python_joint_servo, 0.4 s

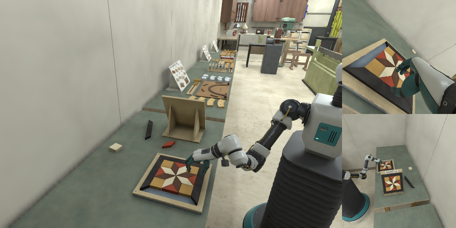R joints 42 13 95 -30 -100 43, 557 -426 84, 5 -20 -98, 47 -86 20, 45, tips 15 17 124, 24 76 125, 6 77 126, -10 40 66, -21 39 60. Torso joints 224. Base. Camera 1211 -28 745, -69 -59 -43, -65 76 1
arm.servo_j([0.739, 0.228, 1.653, -0.532, -1.741, 0.745])
arm.gripper.move(0.045)
arm.move_thumb(0.015, 0.017, 0.124)
arm.move_index(0.024, 0.076, 0.125)
arm.move_middle(0.006, 0.077, 0.126)
arm.move_ring(-0.010, 0.040, 0.066)
arm.move_little(-0.021, 0.039, 0.060)
torso.move(0.224)
base.move(0.000, 0.000, 0.000)

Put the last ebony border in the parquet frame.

arm.servo_j([0.832, 0.441, 1.473, -0.234, -1.633, 0.470])
